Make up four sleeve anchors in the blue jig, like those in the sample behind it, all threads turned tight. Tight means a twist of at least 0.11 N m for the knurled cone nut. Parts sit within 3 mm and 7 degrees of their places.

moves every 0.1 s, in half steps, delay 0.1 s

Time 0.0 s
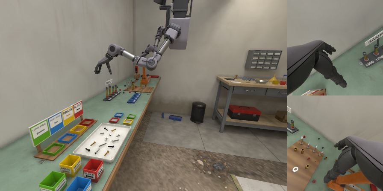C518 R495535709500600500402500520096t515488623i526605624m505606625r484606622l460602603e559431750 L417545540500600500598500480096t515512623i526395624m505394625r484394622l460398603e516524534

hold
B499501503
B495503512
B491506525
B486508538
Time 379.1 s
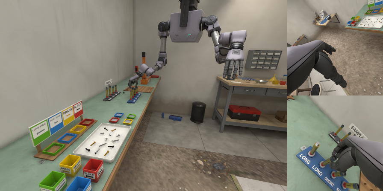C518 R475587579500600500400500499023t515528624i522566626m505566625r489540565l473538559e553524641 L614527434500600500553500585096t515512623i526395624m505394625r484394622l460398603e655506525

hold
Rt500502501i500496500m500497501
R501500498t500506501i499494500m500496501
Rt500504500i499494500m500495500
Rt500506500i499494500m500494500
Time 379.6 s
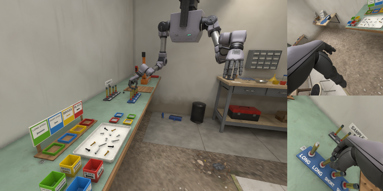C518 R475587579500600500400500499018t515530625i522563626m505563626r489540566l473538559e553524641 L614527434500600500553500585096t515512623i526395624m505394625r484394622l460398603e655506525

Rt500507498i500496499m500497499
R502500501500502500500t501516495i499492497m500495497r500500497l500500498
R502500501500512500500t502520493i499490496m500493496
R500500500500524500500t503519493i499488495r500500497l500500497
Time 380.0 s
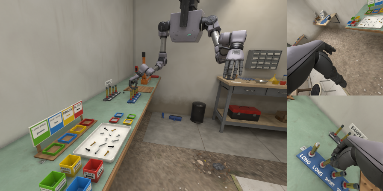C518 R475587579500600500400500499012t515533625i522561626m505559625r489540566l473538559e553524641 L614527434500600500553500585096t515512623i526395624m505394625r484394622l460398603e655506525

R499498497500530500500r500500497
R501498498500528500500t503517494i499489496l500500498
R500498500500518500500t504518493r500500497l500500498
Ri499489496r500501497l500500498
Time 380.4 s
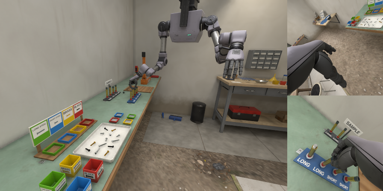C518 R476587579500600500402500519010t513535624i522561625m505559625r489540561l473538556e553524636 L614527434500600500553500585096t515512623i526395624m505394625r484394622l460398603e655506525

Rt506521492i499488496m500491496l500501498
Rt506524490i499486495m500490495r500501497l500501498
Rt507528488i499484494m500488494r500501498l500501498
Rl500501498
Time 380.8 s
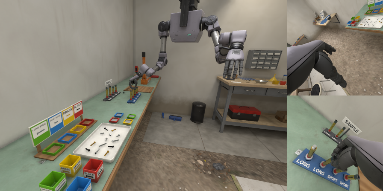C518 R476587579500600500402500522010t513535624i522560625m505559625r488541558l473538553e553524635 L614527434500600500553500585096t515512623i526395624m505394625r484394622l460398603e655506525

Rt507527488r500501499
Rr500501499l500501499
Rt507526489i499485494m500489495l500501499
hold
Rt507525490
hold
R498498499500510500500t507524490m500490495
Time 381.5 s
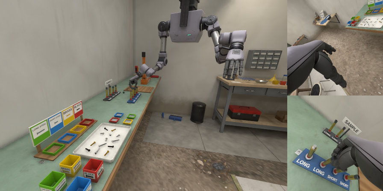C518 R476587579500600500402500521010t514535624i522560625m505559624r488543556l472540551e553524635 L614527434500600500553500585096t515512623i526395624m505394625r484394622l460398603e655506525

R498496499500526500500
R499496497500528500500i499486495
R501498498500516500500
hold
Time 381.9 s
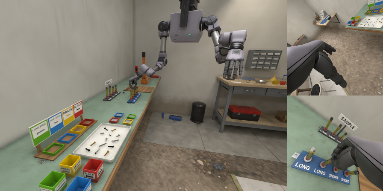C518 R476587579500600500406500535010t513535624i522560625m505560625r488543556l472540551e552524632 L614527433500600500553500585096t515512623i526395624m505394625r484394622l460398603e655506525

hold
R500498500503508499500
R500496500503514499500
R500496500500510500500t509523491
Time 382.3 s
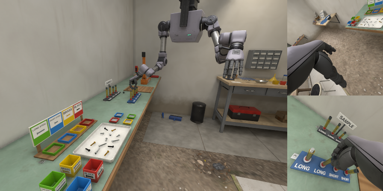C518 R476587579500600501408500539010t513535624i522560625m505560625r488543556l472540551e551524631 L614527434500600500553500585096t515512623i526395624m505394625r484394622l460398603e655506525

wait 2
Rt505512496i499493498m500494498
Rt499500500i500499500m500500501
Ri500501500m500501500
Rt500500499
